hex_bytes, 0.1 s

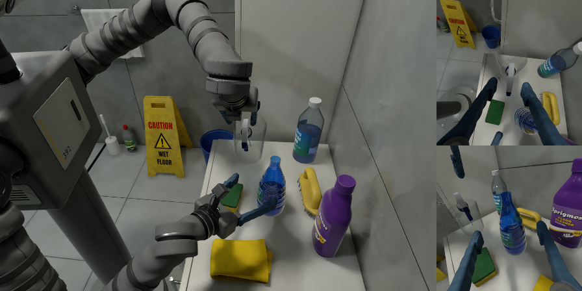R 61 560 459, 68 26 69, 72 0 -70, 110. L 41 439 619, 13 80 58, 98 -2 -20, 50. Camera 711, -3 65 76, 100 5 0

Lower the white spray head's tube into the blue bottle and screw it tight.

7DB8018278008008001CE7EC7FE86A800800800993
